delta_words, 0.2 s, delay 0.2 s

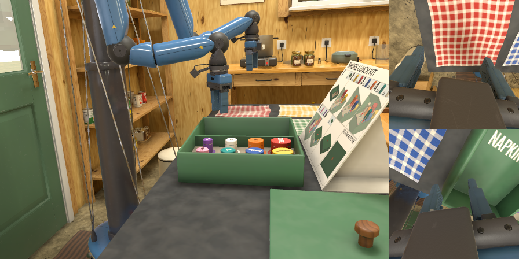R 77 242 1133, 0 100 0, 44 0 -90, 45. L 274 146 1619, 0 100 0, -40 0 -92, 94. Base. Camera 357, -1 27 96, 100 5 0

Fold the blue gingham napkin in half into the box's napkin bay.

R right 4 down 1 away 7 ccw 3 L left 8 down 11 near 21 cw 7 close 40 B500501500
